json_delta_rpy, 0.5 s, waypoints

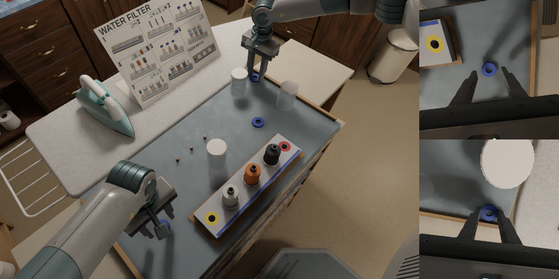R 737 -359 27, 0 0 -100, 100 5 0, 41. L 546 261 56, 0 0 -100, 0 100 0, 58. Base. Camera 304 285 738, 41 -37 -83, -70 -71 -3

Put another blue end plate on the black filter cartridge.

{"right": {"position": {"x": -14.2, "y": 14.1, "z": 60.0}, "rotation": {"roll": 0.0, "pitch": 0.0, "yaw": 5.9}, "grip": 0.26}, "left": {"position": {"x": 0.0, "y": -0.1, "z": 0.0}, "rotation": {"roll": 0.0, "pitch": 0.3, "yaw": 0.0}}, "base": {"forward": 0.5, "left": -0.4, "turn_left": 0.0}}
